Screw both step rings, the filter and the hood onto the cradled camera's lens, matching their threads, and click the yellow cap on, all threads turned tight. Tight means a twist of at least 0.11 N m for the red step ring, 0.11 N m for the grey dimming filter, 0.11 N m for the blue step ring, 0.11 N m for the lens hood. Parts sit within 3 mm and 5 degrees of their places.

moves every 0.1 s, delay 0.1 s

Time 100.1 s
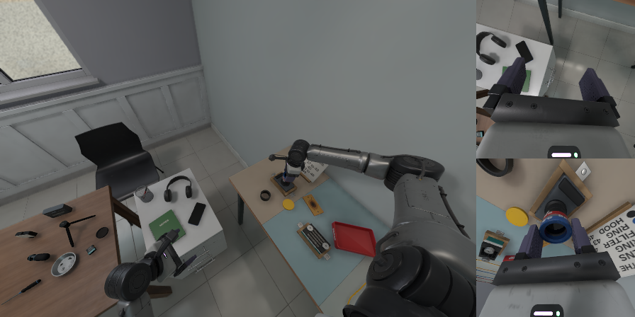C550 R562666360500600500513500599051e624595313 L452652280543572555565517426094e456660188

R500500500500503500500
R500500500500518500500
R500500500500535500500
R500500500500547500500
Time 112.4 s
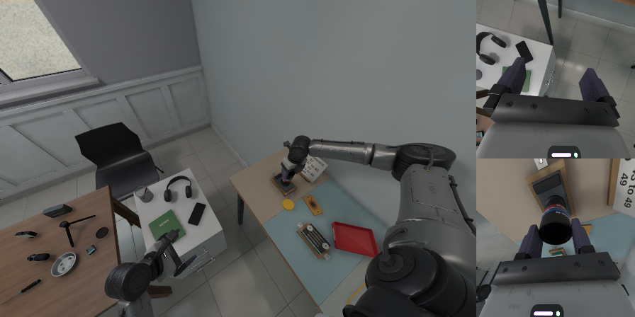C550 R561660360500600500596500526051e624586316 L452652280543572555565517426094e456660188

R500502500500558501500e499499501
R500502500500558500500
R500502500500557500500
R500502500500558500500
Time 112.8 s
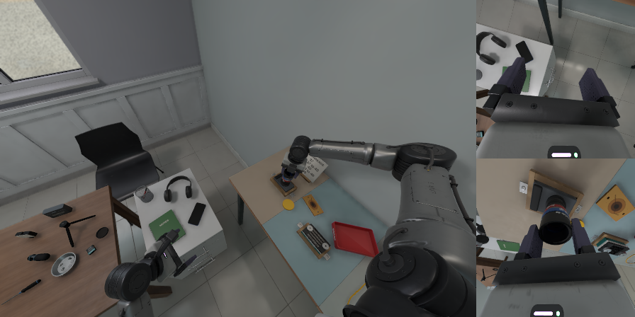C550 R561660360500600500584500446051e624586316 L452652280543572555565517426094e456660188

R500502500500558501500
R500502500500558501500
R500502500500554500500
R500502500500537500500
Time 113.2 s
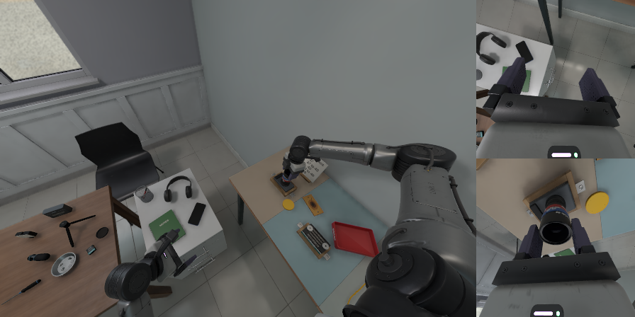C550 R561661360500600500516500401051e624586316 L452652280543572555565517426094e456660188

R500502500500519500500
R500502500500510500500
R500502500500509500500
R500502500500508500500
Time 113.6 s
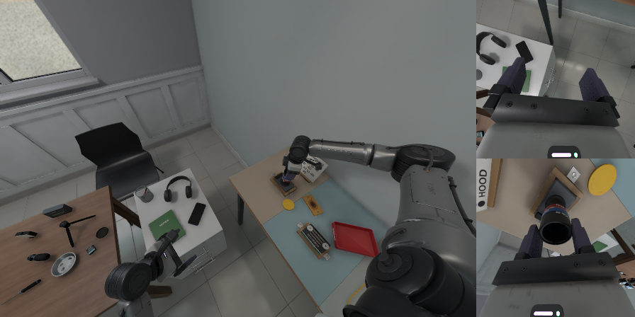C550 R561661360500600500480500402051e624586316 L452652280543572555565517426094e456660188

R500502500500508500500
R500502499500508500500
R497502499500507500500
R493502500500506500500e499522495
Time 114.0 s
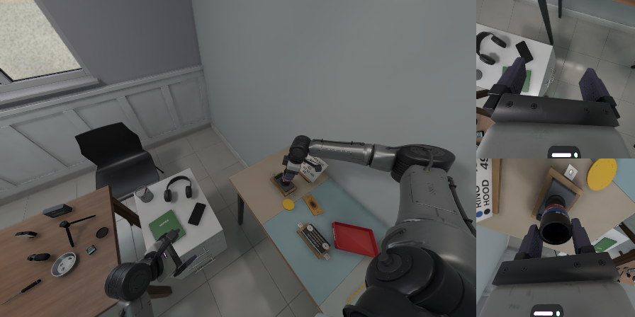C550 R561661360500600500469500405051e624587316 L452652280543572555565517426094e456660188

R497502500500507501500e501540486
R502503499500509501500e502546480
R503503499500509500500e498546480
R502502499500508500500e494543482
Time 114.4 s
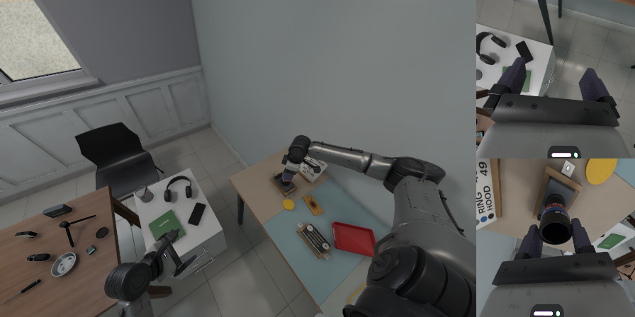C550 R561660360500600500459500409051e624599311 L452652280543572555565517426094e456660188

R500501500500508500500e491540484
R500501500500508500500e488538485
R501501500500507500507e489529488
R501501499
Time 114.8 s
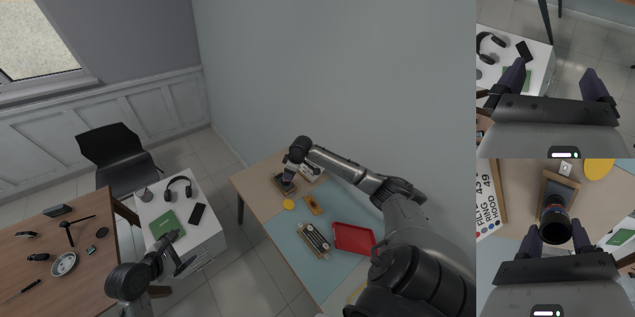C550 R561660360500600500450500414051e621616304 L452652280543572555565517426094e456660188

hold
hold
hold
hold
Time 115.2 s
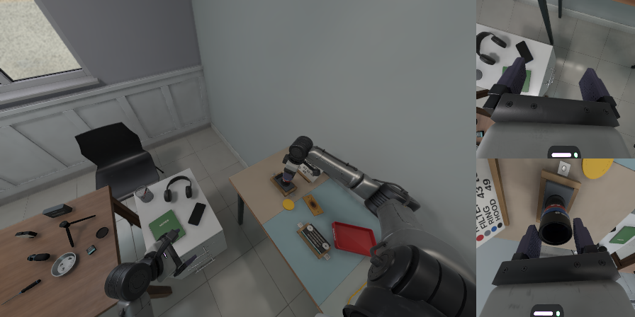C550 R561661360500600500447500415058e620619303 L452652280543572555565517426094e456660188

hold
hold
R500500500500477500500
R500500500500454500500
R500499501500444500500
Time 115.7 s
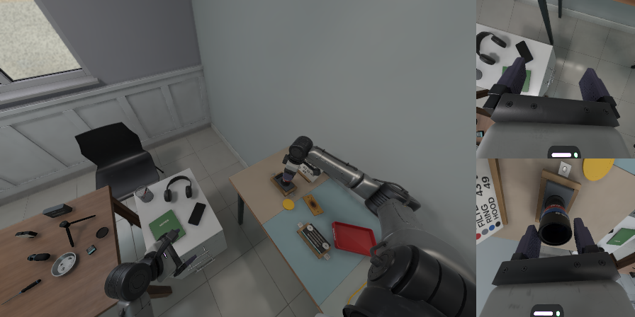C550 R561661360500600500458500409058e620618303 L452652280543572555565517426094e456660188

R500499500500443500500
R500499500500443500500
R500499500500444500500
R500499500500444500500
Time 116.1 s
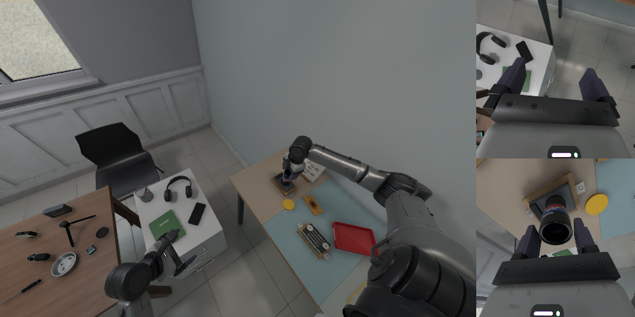C550 R561661360500600500539500408058e623609307 L452652280543572555565517426094e456660188

R500499500500443500500
R500500500500443500500
R500500501500444501500
R500500500500444501500
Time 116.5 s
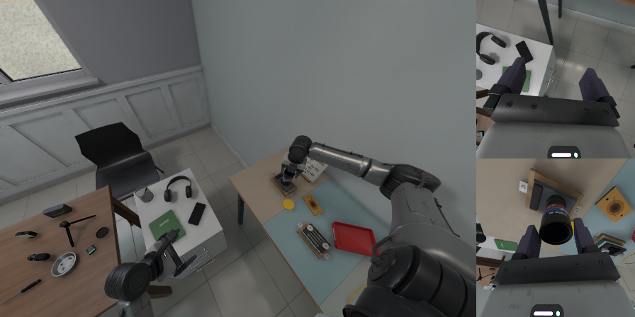C550 R561660360500600500594500467058e624602310 L452652280543572555565517426094e456660188

R500499500500443500500
R500500500500443500500
R500500500500443500500
R500500500501443500500
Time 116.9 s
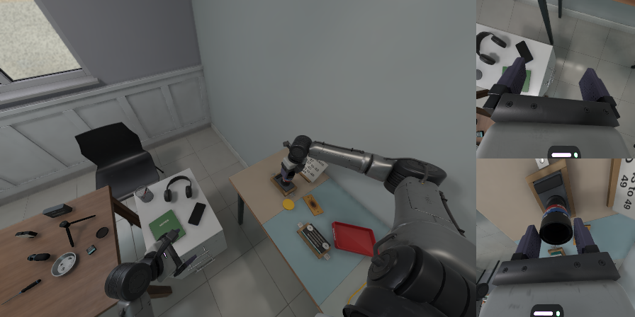C550 R561660360500600500588500548058e625597312 L452652280543572555565517426094e456660188

R500500500501444500500
R500500500500444500500
R500499500500443500500
R500500500500443500500
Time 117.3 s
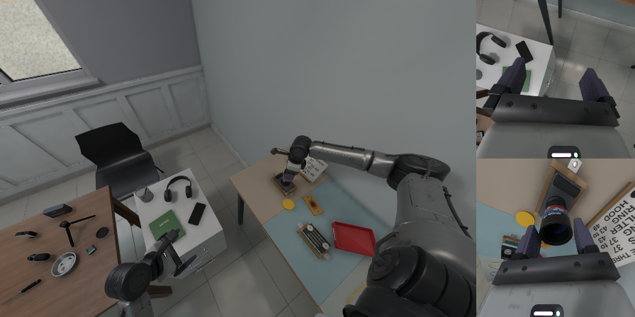C550 R561660360500600500523500597058e625593313 L452652280543572555565517426094e456660188

R500500500500444500500
R500500500500444500500
R500500500500443500500
R500500500500443500500
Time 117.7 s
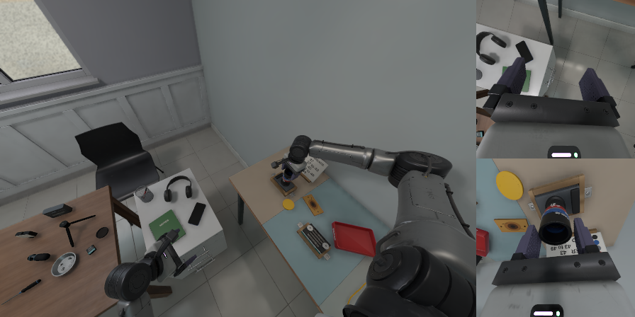C550 R561660360500600500443500582058e625591314 L452652280543572555565517426094e456660188

R500500500501443500500
R500500500501444500500
R500500500500444500500
R500500500500443500500
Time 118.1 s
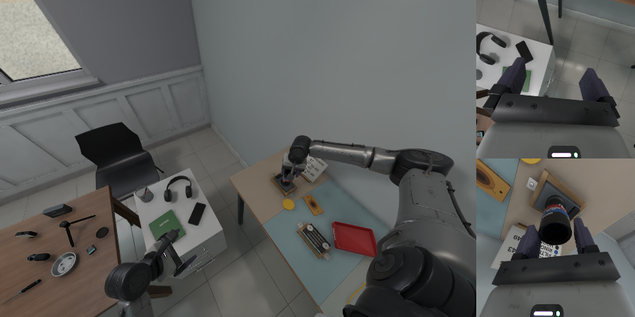C550 R561660360500600500401500513058e624589314 L452652280543572555565517426094e456660188

R500500500500447500500
R500500500500466500500
hold
hold
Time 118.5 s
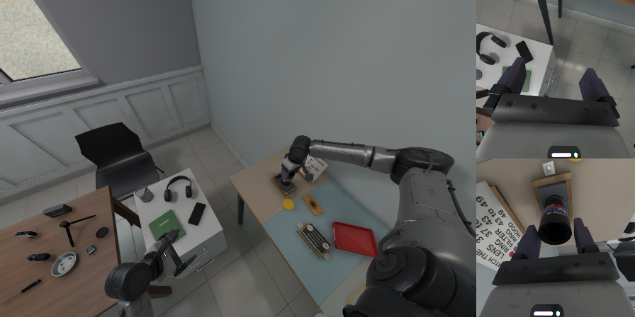C550 R561660360500600500416500446058e624589315 L452652280543572555565517426094e456660188

R500500500500500500497
hold
hold
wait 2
R500500500500500500497
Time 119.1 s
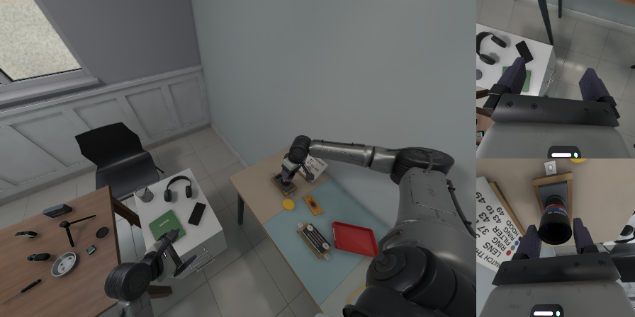C550 R561660360500600500417500444055e624589315 L452652280543572555565517426094e456660188

hold
R500500500500500500497
hold
R500500500500500500497
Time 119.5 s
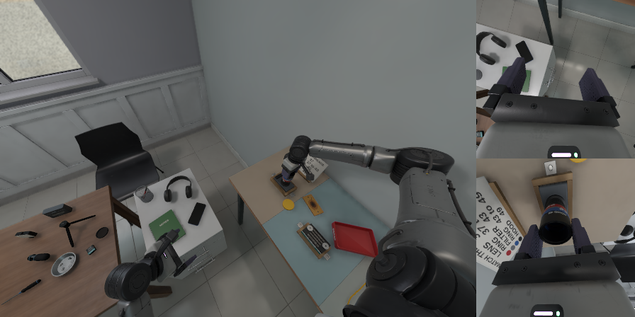C550 R561660360500600500417500444051e624589315 L452652280543572555565517426094e456660188

R500500500500504500500
R500500500500524500500
R500500500500544500500
R500500500500554500500
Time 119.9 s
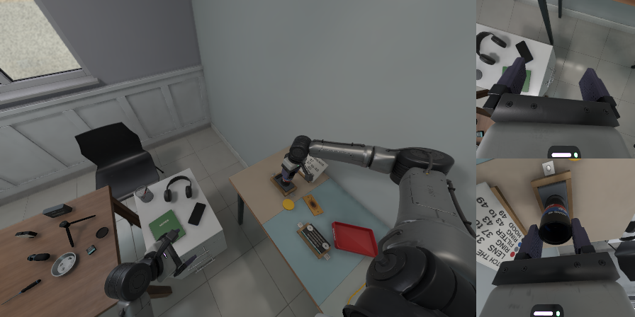C550 R561660360500600500410500457051e624589315 L452652280543572555565517426094e456660188

R500500500500556500500
R500500500500557500500
R499500500500557500500
R499500500500557500500e501507497
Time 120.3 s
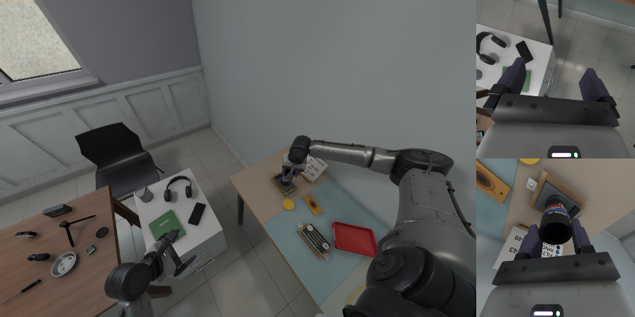C550 R562660360500600500407500536051e624590314 L452652280543572555565517426094e456660188

R499500500500557501500
R500501499499557501500
R500501499499557500500
R499500500499556500500
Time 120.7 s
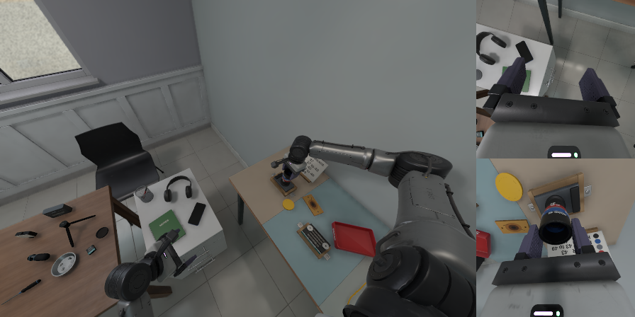C550 R561660360500600500465500594051e625592313 L452652280543572555565517426094e456660188

R499500500500556500500
R499501500500557500500
R499500500500557501500
R500500500500556501500
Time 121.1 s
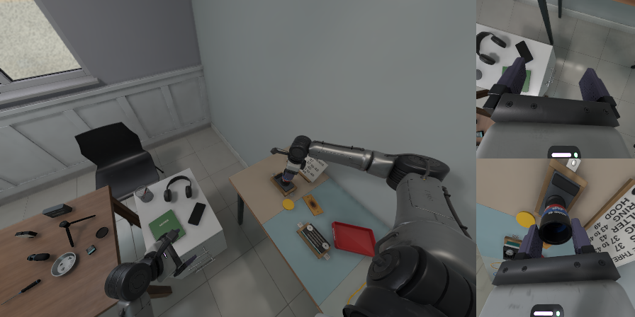C550 R561660360501600500546500589051e624594313 L452652280543572555565517426094e456660188

R500500500500556500500e500511496
R499500500500557500500
R499500500500557501500
R500500501500557501500
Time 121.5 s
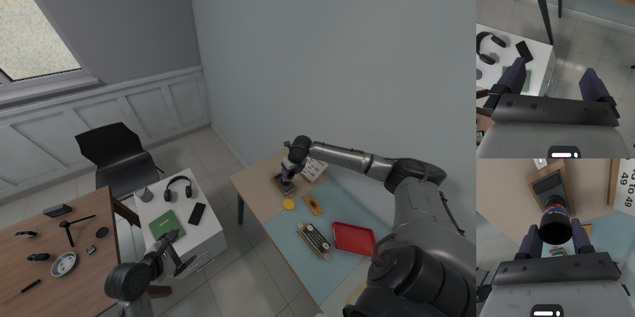C550 R561660360501600500597499526051e625598311 L452652280543572555565517426094e456660188

R500500501500556501500
R500500500500556500500
R500501500500557500500
R500500500500557500500
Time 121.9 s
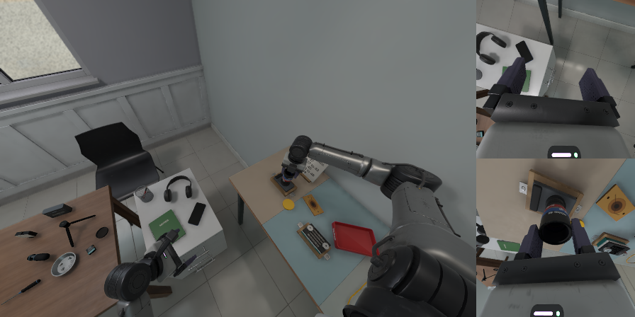C550 R561660360500600500584500446051e624603309 L452652280543572555565517426094e456660188

R500500500500556500500
R500501500500556501500
R500500500500557500500
R500500500500557500500
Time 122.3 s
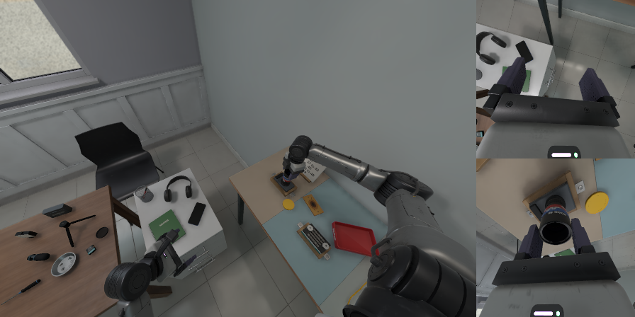C550 R561660360500600500515500401051e623610306 L452652280543572555565517426094e456660188

R500500500500553500507
R500500500500533500500
hold
hold
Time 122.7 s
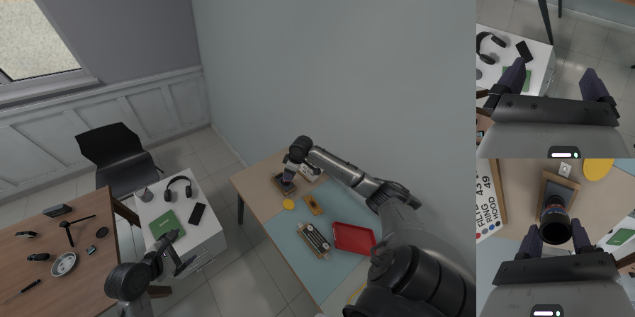C550 R561660360500600500448500415051e620618303 L452652280543572555565517426094e456660188

R500500500500500500500
hold
hold
hold
R500500500500476500500
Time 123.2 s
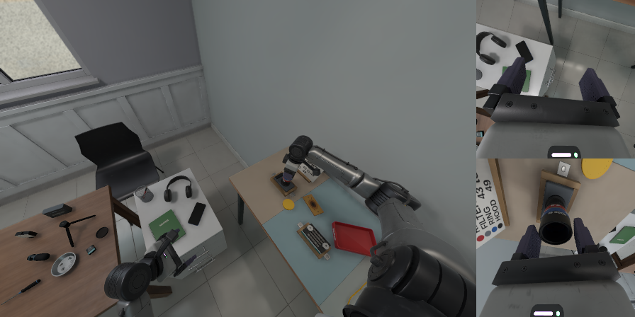C550 R561660360500600500446500416058e620618303 L452652280543572555565517426094e456660188

R500500500500453500500
R501500501501444500500
R500500500500444500500
R500500499500444500500
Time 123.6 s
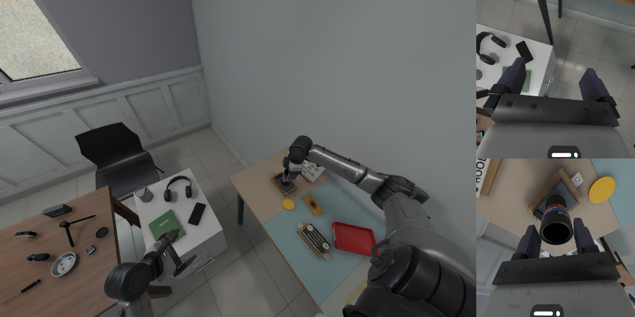C550 R561661360500600500508500400058e622613305 L452652280543572555565517426094e456660188

R500499500500444500500
R500500500500443500500
R500500501500443500500
R500500500500444500500
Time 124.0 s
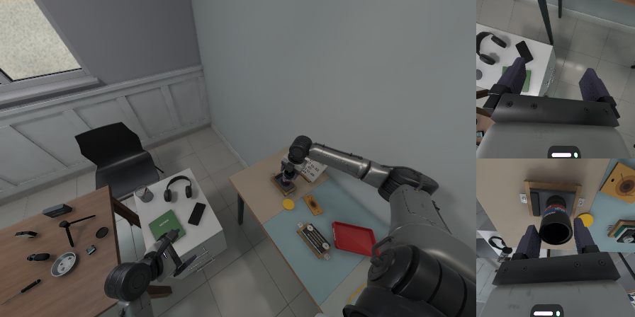C550 R561661360500600500580500439058e624605309 L452652280543572555565517426094e456660188

R500499500500444500500
R499499500500443500500
R500500500500443500500
R500500500500443500500
